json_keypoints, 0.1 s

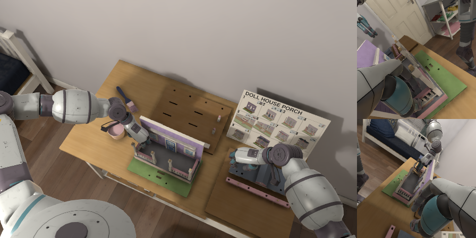R 514 -341 264, 0 0 -100, 12 99 0, 19, tips 21 39 153, 33 78 155, 9 77 154. L 526 146 122, 8 2 -100, 24 97 4, 5, tips 21 -43 153, 33 -70 153, 10 -67 155. Base. Camera 79 -208 1441, 42 15 -89, 32 -95 0
{"right": {"points": [513.6, -341.3, 384.0, 511.5, -360.1, 263.9, 516.0, -321.7, 264.1], "thumb": [21.0, 38.5, 153.0], "index": [33.3, 77.9, 154.5], "middle": [8.8, 77.4, 154.4]}, "left": {"points": [516.7, 143.7, 241.4, 528.9, 158.6, 122.2, 522.9, 134.2, 121.2], "thumb": [21.3, -42.9, 152.5], "index": [32.6, -69.8, 153.0], "middle": [9.6, -67.0, 154.5]}, "base": [0.0, 0.0, 0.000]}

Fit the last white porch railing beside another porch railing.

{"right": {"points": [513.5, -341.1, 384.2, 511.5, -359.9, 264.1, 516.0, -321.5, 264.2], "thumb": [21.1, 38.3, 153.1], "index": [33.3, 78.0, 154.5]}, "left": {"points": [516.8, 144.0, 238.6, 528.4, 156.2, 119.4, 523.6, 136.8, 118.6], "thumb": [19.0, -56.2, 148.4], "index": [31.9, -64.6, 151.1], "middle": [8.1, -57.2, 149.5]}, "base": [0.0, 0.1, 0.000]}
